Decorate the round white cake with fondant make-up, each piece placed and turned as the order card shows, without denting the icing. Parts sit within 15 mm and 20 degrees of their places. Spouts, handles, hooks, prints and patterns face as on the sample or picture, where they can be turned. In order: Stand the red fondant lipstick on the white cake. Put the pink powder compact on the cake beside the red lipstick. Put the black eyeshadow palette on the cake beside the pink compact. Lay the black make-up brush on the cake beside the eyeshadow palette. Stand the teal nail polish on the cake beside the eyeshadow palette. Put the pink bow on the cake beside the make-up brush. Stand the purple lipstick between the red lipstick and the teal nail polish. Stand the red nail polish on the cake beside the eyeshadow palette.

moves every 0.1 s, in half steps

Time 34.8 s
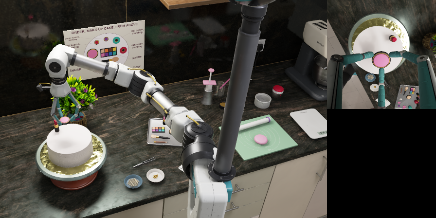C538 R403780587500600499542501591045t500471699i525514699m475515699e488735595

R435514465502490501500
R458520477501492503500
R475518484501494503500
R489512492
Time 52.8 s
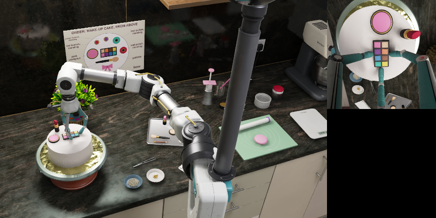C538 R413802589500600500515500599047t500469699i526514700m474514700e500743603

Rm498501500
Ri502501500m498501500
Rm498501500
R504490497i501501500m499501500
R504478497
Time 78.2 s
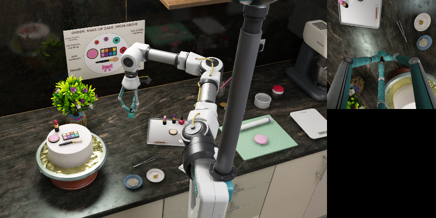C538 R473797631500600500457500410008t500491699i510506699m490505699e563725610

R381456442
R380458440500498500500
R380460440
R380464440
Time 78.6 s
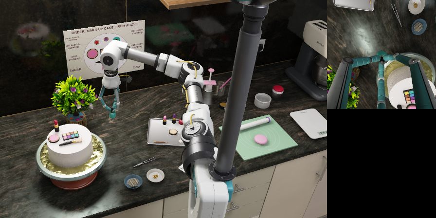C538 R451790621500600500458500409008t500491699i510506699m490505699e542733613

R380466440
R380470440
R384476441e370534468
R389482444e378520461
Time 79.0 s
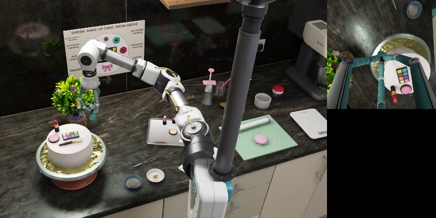C538 R430786611501600500458500409008t500491699i510506699m490505699e517742609

R401490451i496496498m505497498e398510461
R418500458
R440506468
R461510476
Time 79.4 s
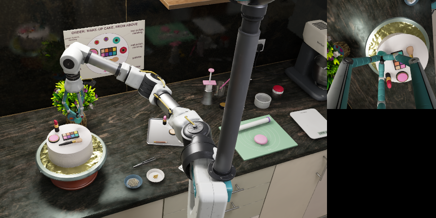C538 R415786604501600500458500409008t500491699i510505699m491505699e501743603

R478508486
hold
hold
hold
hold
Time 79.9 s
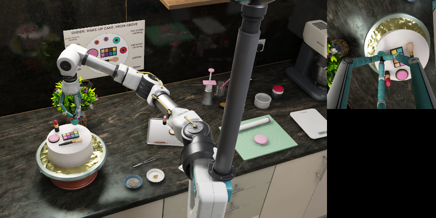C538 R413787603500600500458500409008t500491699i510505699m491505699e498743601

hold
hold
R508496498
hold
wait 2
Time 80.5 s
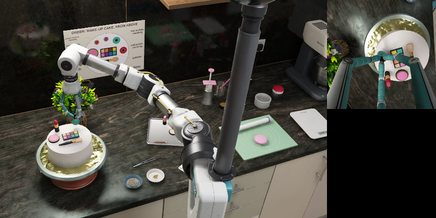C538 R414787604500600500458500409008t500491699i510505699m491505699e499743602

hold
R502504496
R503512495
R505520496
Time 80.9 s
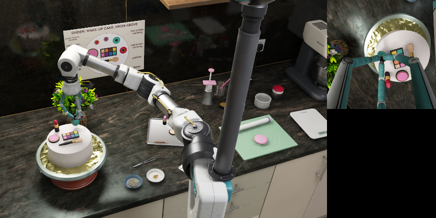C538 R414789603500600500458500409008t500491699i510505699m491505699e499744602

R504522497
R504520497
R502514496
R502508496
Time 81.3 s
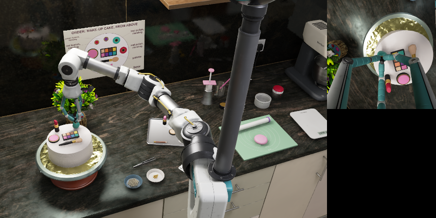C538 R414793603500600500458500409008t500491699i510505699m491505699e500745602

Ri495498499
hold
hold
Rt500503499i496498499m503498499
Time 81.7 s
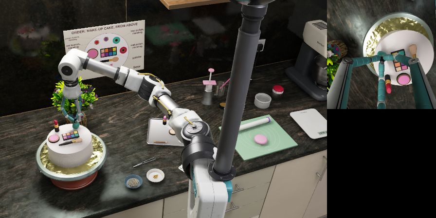C538 R414793603500600500458500409008t500491699i510506699m491505699e500745602

Rt500501500i499499500m501499500
Rt500499500i501500500m499500500
Rt500498500i501500500m499501500
Rt500498500i502501500m498501500
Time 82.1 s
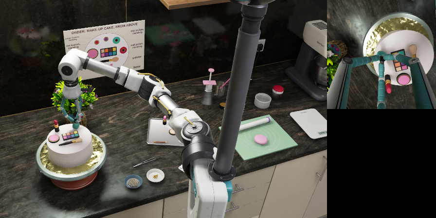C538 R414793603500600500458500409011t500489700i511506700m489506699e500745602

Rt500498500i502501500m498501500
Rt500495500i504502500m496502500
Rt500495500m498502500
Rm498501500
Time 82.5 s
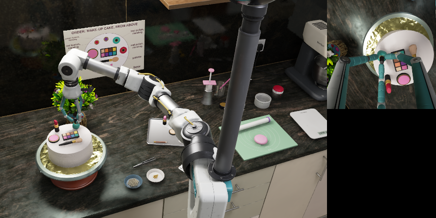C538 R414793603500600500458500409021t500483700i515508700m486508700e500745602

hold
R504494497
R504484497
R504470497
R508448498
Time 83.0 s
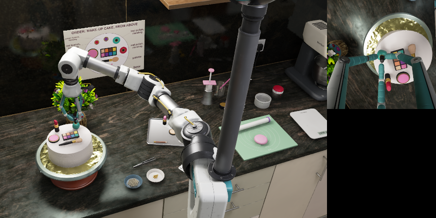C538 R414791603500600500458500409021t500483700i515508700m485508700e500745602

R520434502
R554440513500504500500
R589462528500508500500
R618488539500514500500
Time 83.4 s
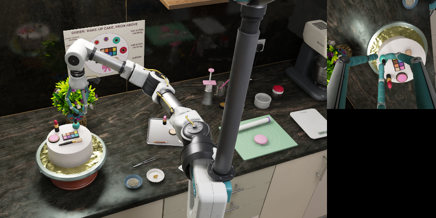C538 R423782607500600501455500410021t500483700i515508700m485508700e505742605

R628506545500518500500
R629520543498524499500
R626528541498528499500
R624534540498534499500
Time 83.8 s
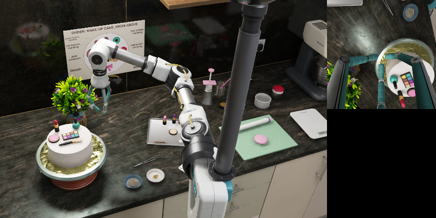C538 R443785614500600500445500417021t500483700i515508700m485508700e529737612

R624536540500538500500e639450507
R624538540500540500500
R622540539498540499500
R622544539498542499500
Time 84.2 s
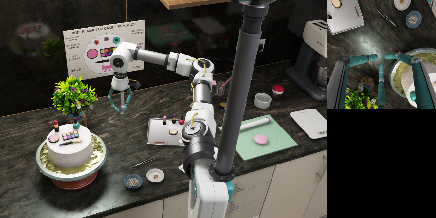C538 R467793622500600500425500434021t500483700i515508700m485508700e554728612

R620546538498542499500
R620548538500542500500e604470472
R619548540500542500500
R619550540500542500500
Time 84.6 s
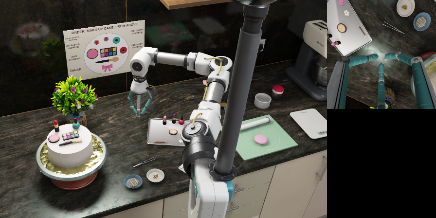C538 R488802629500600500410500456021t500483700i515508700m485508700e573721607

R619552540500540500500
R618552539500540500500e573492467
R616554538500540500500e567502468
R615556540500542500500e559506471
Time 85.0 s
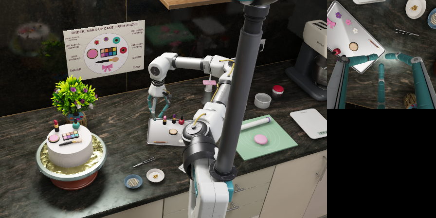C538 R509812637500600500402500480021t500483700i515508700m485508700e588718600

R615558540500542500500e555506471
R613558539500542500500e548514474
R611560538500540500500
R610562537500540500500
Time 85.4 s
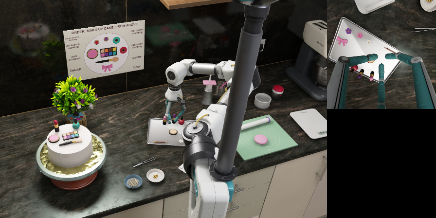C538 R527822643499600500400499502021t500483700i515508700m485508700e598720594

R610564537501542498500e532526483
R608566536501542498500e528534486
R606568535501540498500e524540490
R598568533500538500500e517540493
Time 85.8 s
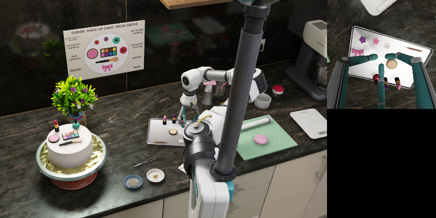C538 R549836651500600500405500530021t500483700i515508700m485508700e604724591

R588564530500534500500e514544496
R573558524501528498500e506544501
R557548517501524498500
R537536511501518498500
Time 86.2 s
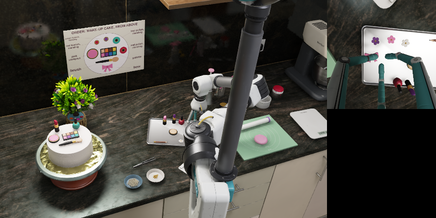C538 R562846655500600500411500546021t500483700i515508700m485508700e607730589

R522526505501512498500
R510514503
R503504499502504501500
hold
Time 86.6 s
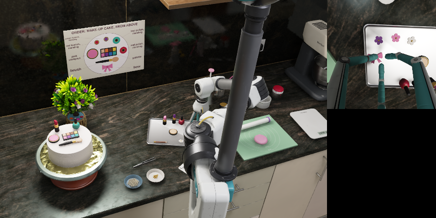C538 R564849656500600500413500550021t500483700i515508700m485508700e607732589

hold
hold
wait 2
R495498497
R493498496
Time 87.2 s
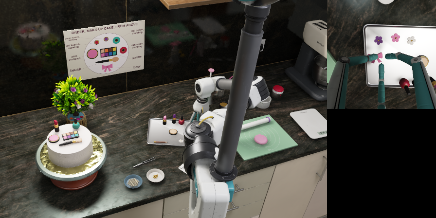C538 R564849656500600500413499550021t500483700i515508700m485508700e608732589

hold
hold
hold
R496508498501502498500t500497500i502502500m498502500
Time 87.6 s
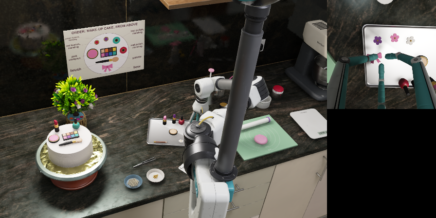C538 R564849656500600500414500550021t500483700i515508700m485508700e607732589

R496520498t500495500i504503500m496503500
R496534500498504499500
R498540499
R496536498500502500500
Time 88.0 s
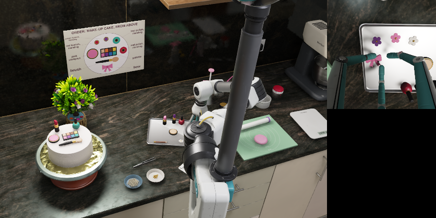C538 R563854656500600499414500552031t500478700i519511700m481511700e606735591

R497526496
R497514496
hold
hold
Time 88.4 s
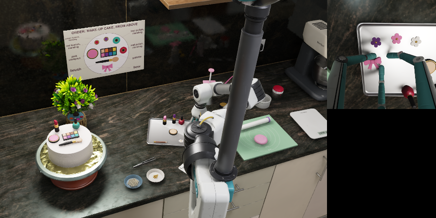C538 R563858656500600500415500552031t500478700i519511700m481511699e605737592

Rt500503500i497499500m502498500
Rt500509500i493496500m507496500
Rt500502500i498499500m502499500
Rt500505498i494496498m506497498
R499498497m505496498
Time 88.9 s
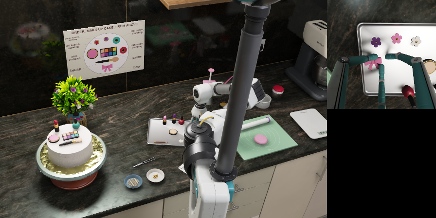C538 R563858657500600500415500552022t500483700i514508699m485509699e605737592

R499496497t500505499i495497499m505496499
R497490496
R497486496m504495499
R497482496e495506504
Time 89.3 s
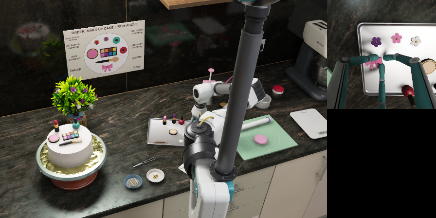C538 R563857657500600500414500552015t500485699i509505698m487509699e605736592

R499474497e500502500
R499468497e500498500
R499466497
R497466496
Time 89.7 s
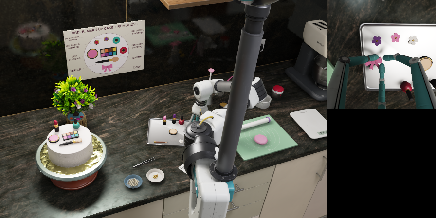C538 R563853657500600500415500552015t500485699i509505698m487509699e606734590

hold
R497486496m502494499
hold
hold
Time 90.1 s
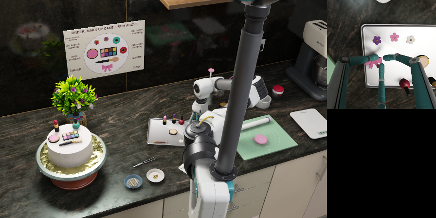C538 R563850657500600500415500552015t500485699i509505698m486508699e607732590

hold
R492496493500490500500
R485492490500478500500
R478488486500464500500
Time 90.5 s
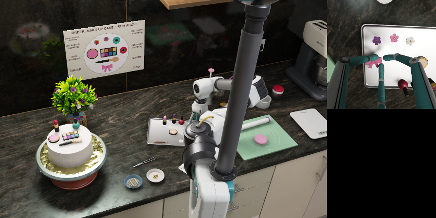C538 R562850656500600500412500547015t500485699i509505698m486508700e606732590

R474484481500458500500m504496498
R465480476500454500500e491506509
R458476473500452500500e492500507
R449472468500452500500e488496509
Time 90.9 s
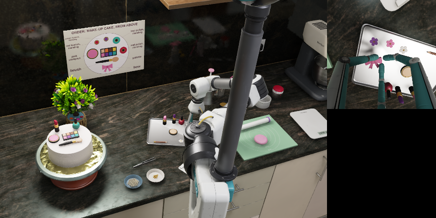C538 R557847653500600500402500522015t500485699i509505698m487508699e606731590

R442468464500452500500e484490512
R434464458501452498500e485486510
R427460454500452500500e482488513
R424456452500454500500e478488515
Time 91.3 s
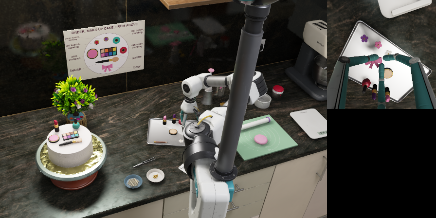C538 R546841646500600500400500492015t500485699i509505698m487508699e605727591

R421454453500454500500e474488518
R419454452500452500500e471490520
R418454449498452499500e473492520
R418452449498452499500
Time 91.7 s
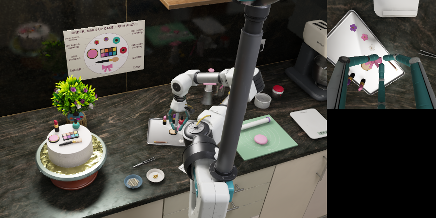C538 R533834638500600501407501464015t500485699i509505698m487508699e601724593

R420452450500454500500
R420452450500454500500
R420454450499454502500e464502524
R420454450500452500500e461506526
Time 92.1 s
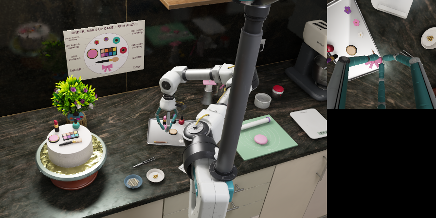C538 R519825630500600501421501439015t500485699i509505698m487508699e596721596

R420454450500452500500e458508527
R420452450500452500500e452508529
R420452450498452499500
R420454450500452500500
